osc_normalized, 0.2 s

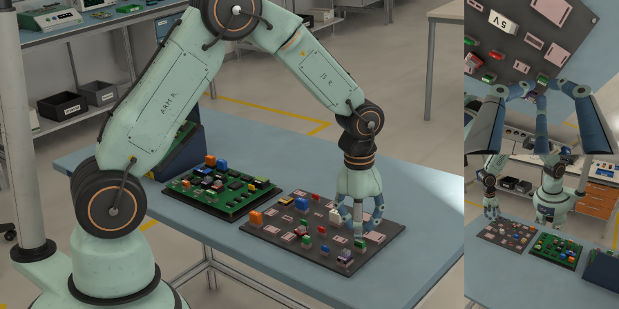R 420 -217 59, -1 0 -100, 0 -100 0, 25, tips 0 -20 147, 18 10 147, -17 10 146. Base. Camera -464 -789 740, 62 66 -43, 69 -71 -9

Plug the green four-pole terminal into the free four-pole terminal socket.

[0.006, -0.001, -0.057, 0.000, 0.000, 0.000, 0.65, 0.000, 0.000, 0.000, 0.000, 0.000, 0.000, 0.000, 0.000, 0.000, 0.000, 0.000, 0.000]
